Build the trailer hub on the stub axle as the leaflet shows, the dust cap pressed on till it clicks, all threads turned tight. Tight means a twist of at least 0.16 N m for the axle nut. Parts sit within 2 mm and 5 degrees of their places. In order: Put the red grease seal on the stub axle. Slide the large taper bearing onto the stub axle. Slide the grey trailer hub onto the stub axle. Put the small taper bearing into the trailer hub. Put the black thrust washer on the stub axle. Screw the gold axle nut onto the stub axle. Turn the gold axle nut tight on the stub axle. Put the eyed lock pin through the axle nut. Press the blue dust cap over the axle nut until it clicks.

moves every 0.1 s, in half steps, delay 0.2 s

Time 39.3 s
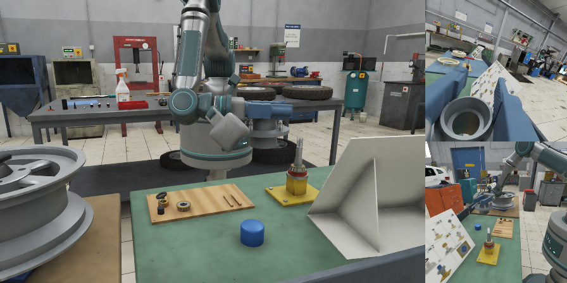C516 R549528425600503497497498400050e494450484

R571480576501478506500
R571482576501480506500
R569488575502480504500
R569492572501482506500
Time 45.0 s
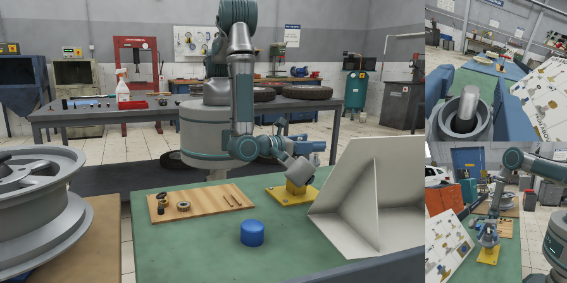C516 R581561457597505526526500403070e516469474

R502480501500500500484
R502458501
R502438501
R499428502499500502500
R476438495496500505500
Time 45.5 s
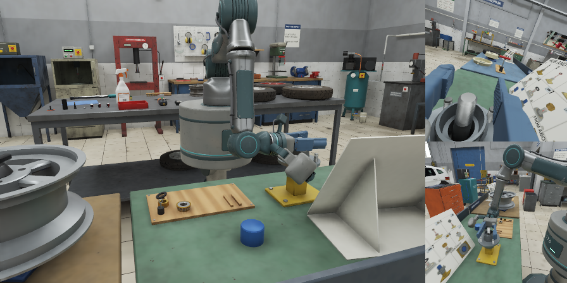C516 R581556457597505525526500403059e516463477

R448458490495498511500
R416478479493498520500
R396492474489498529500
R386506474485496538500
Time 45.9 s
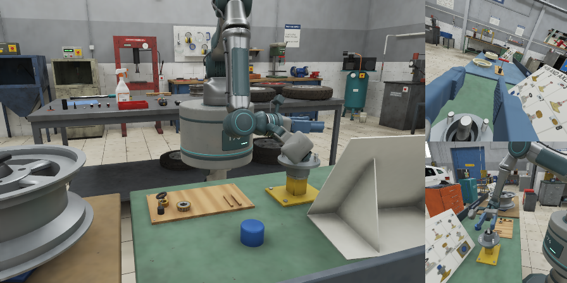C516 R574545455596512526526499403054e508452482

R383516475483496544500
R381522473481496550500
R379526472480496555500
R381530471478496558500
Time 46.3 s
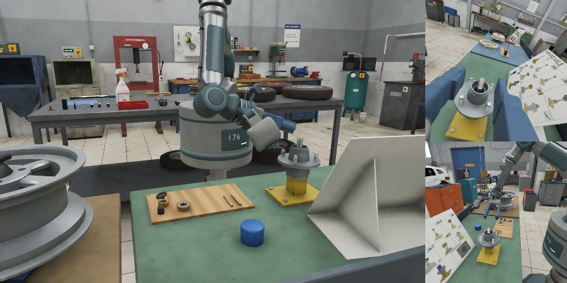C516 R549547449588541524528496404054e497442489

R381536471475496558500
R381540471474494560500
R381542471477496560500
R381546471476496557500
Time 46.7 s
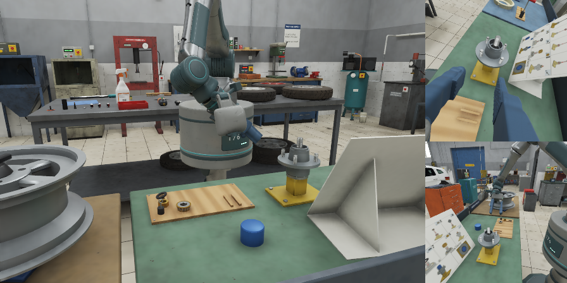C516 R522554442563576516533493406054e493435496

R382552472476496554500
R388560474479496549500
R399566476481498543500
R418574480484498535500
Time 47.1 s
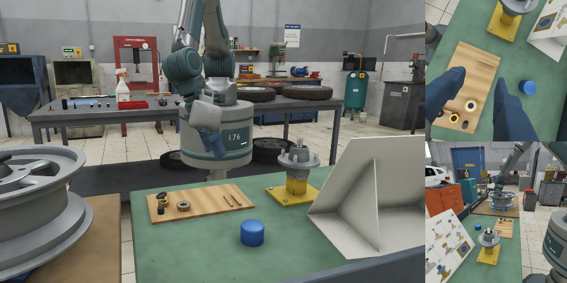C516 R497565436528596503538491408054e491434497

R439574486487498528500
R466562493492500519500
R486542499495500511500
R496520502
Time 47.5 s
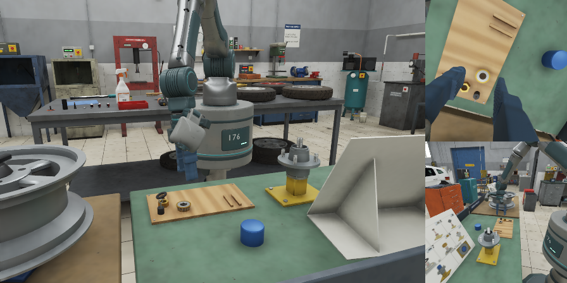C516 R480581431507600493542491410054e489441491

hold
hold
hold
R499512502
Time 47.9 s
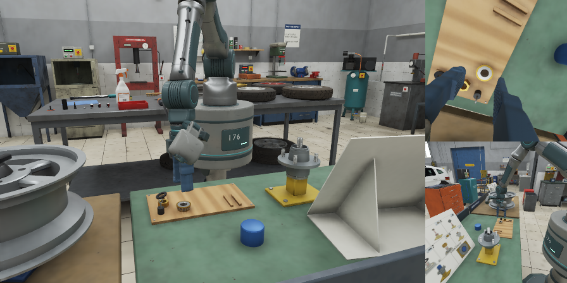C516 R479585431504600492542491410054e489443490

R497530500
R497544500
R497550500
R499544504
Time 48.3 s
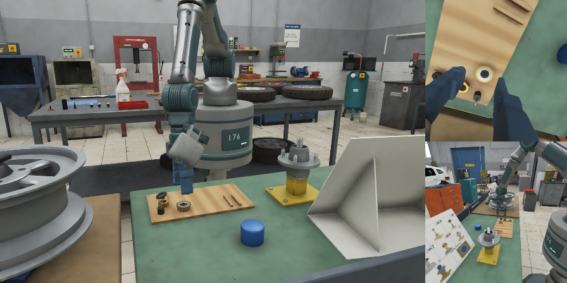C516 R479589431504600492542491410054e488447487

R500534503
R499520504
R498512506
R498504506
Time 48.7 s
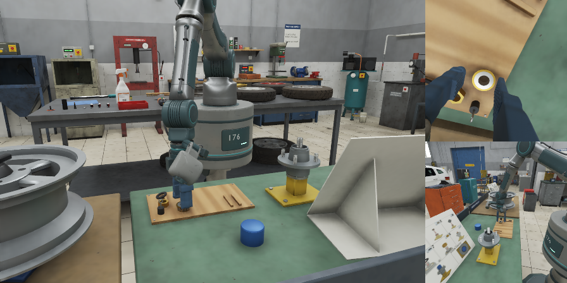C516 R479599431504600492542491410054e487453483

hold
hold
hold
R502496501500500500460
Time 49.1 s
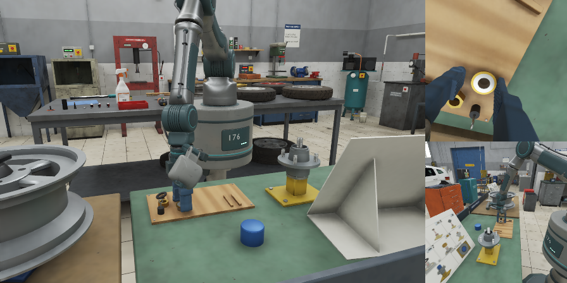C516 R478600431504600492542491410054e487454483

R502496501500500500460
R500498503500500500460
R500498503500500500460
R500498503500500500490
R500498503500500500490
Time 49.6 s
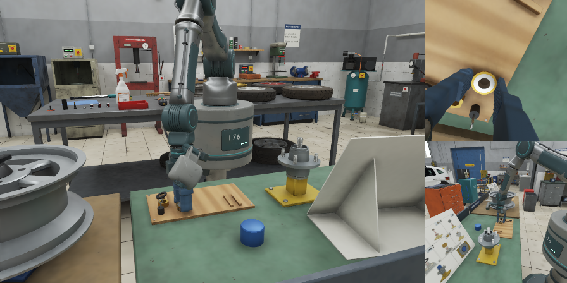C516 R478600431504600492542491410041e487454483

R500498503500500500490
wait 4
R500480503
R503458502500496500500
R509430504499490502500
R522412511500484500500
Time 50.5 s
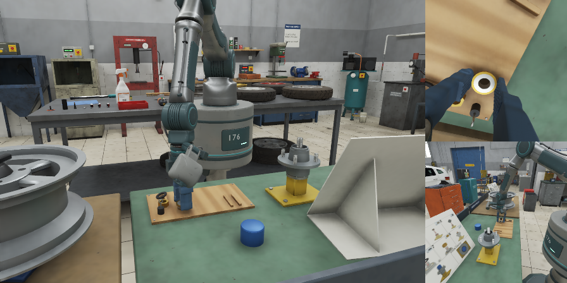C516 R478596431504600492543491410041e487451485

R541402515500474500500
R561402522501464498500
R576410528503454500500
R585418532503450500500
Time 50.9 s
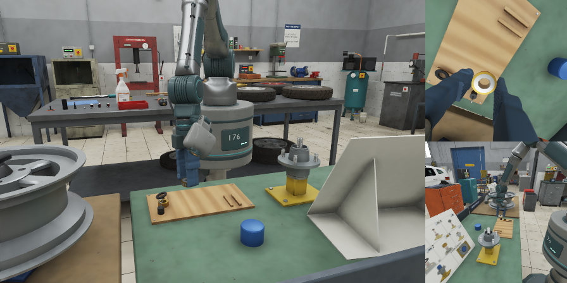C516 R487577434505600492559491420041e494436494

R596428535501446498500
R602436537501442498500
R605446539501438498500
R607452540501438498500
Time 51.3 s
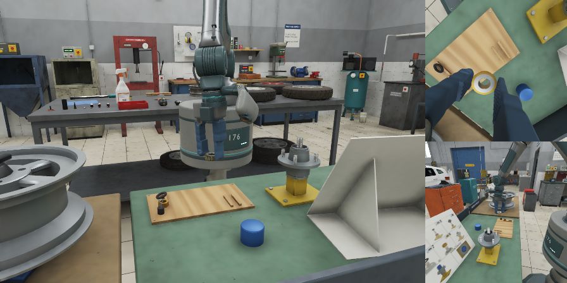C516 R506561441507600495586492449041e505424505

R608458541501440498500
R611462541501440498500
R613466542501442498500
R613470542501446498500
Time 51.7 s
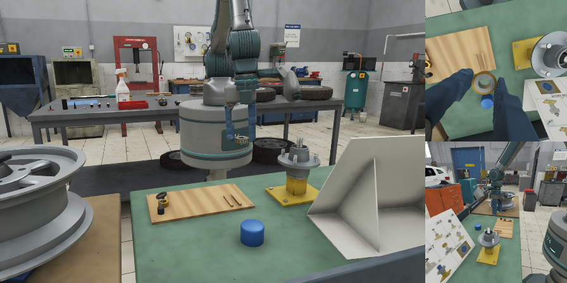C516 R529552449508600499599492492041e515418514

R614476543501450498500
R616482542501456498500
R608490538501466498500
R594496534501474498500
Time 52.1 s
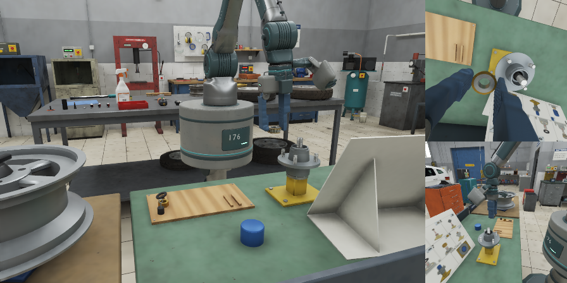C516 R553547457507600502595493529041e526416519

R567504526502484497500
R540510516501492498500
R517508507
R505502504
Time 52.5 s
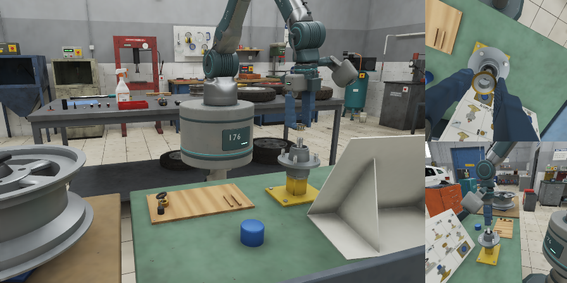C516 R569548462507600503591492542041e533418520

hold
hold
hold
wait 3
R497498500
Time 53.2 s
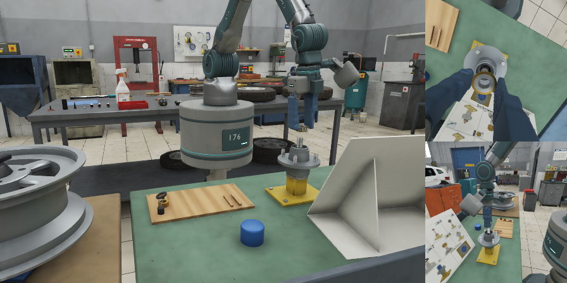C516 R569549463507600503590492542041e533418520

hold
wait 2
R499508502
R496520502
R496524502
